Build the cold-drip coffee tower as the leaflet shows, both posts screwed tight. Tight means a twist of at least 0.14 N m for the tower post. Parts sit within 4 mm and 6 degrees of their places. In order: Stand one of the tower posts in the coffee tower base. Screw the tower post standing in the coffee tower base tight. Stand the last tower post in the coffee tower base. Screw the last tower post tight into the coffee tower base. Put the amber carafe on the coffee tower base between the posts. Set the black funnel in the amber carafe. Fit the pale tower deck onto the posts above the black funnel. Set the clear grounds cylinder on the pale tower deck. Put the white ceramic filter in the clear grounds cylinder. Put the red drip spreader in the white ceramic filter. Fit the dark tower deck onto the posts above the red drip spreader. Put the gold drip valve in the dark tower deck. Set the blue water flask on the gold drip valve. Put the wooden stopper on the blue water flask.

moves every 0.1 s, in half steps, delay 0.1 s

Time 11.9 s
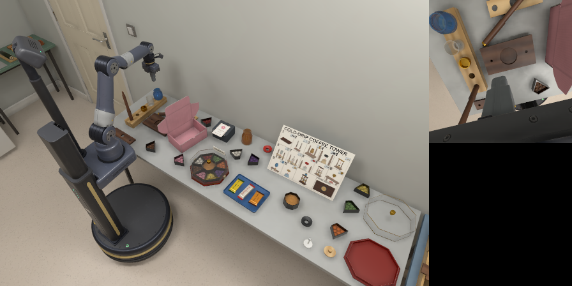C547 R387782653499600499580500440000e351705579

R504588511482538517500
R504594513484540519500
R503598515486542522500
R503598515485542524500
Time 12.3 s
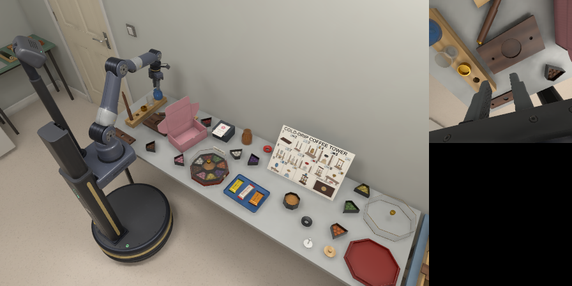C547 R388800656486598488561499421034e359715591

R503596517487542524500
R500596518491542525500
R502598519493542525500
R502594519495540526500
